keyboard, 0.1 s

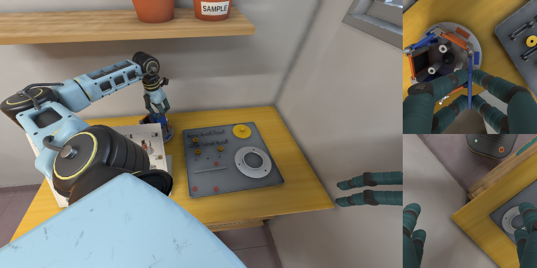R 331 307 74, 0 100 0, -85 0 53, 112, tips 19 -66 131, 19 66 131, -19 66 131, -19 -66 131. L -184 476 520, 0 100 2, 88 1 -48, 0, tips 18 8 130, 19 -8 130, -19 -8 131, -19 8 131. Base. Head 49 50. Camera 1468, 0 77 64, 100 0 0

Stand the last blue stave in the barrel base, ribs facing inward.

L> f1
